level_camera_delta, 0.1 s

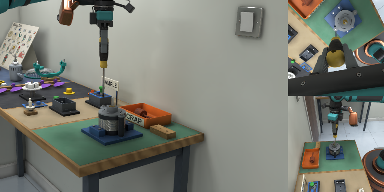R -127 157 1210, 0 100 0, 19 0 -98, 31. Camera 442, 1 25 97, 100 -4 0

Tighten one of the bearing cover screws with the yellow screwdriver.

R500499502500496500491
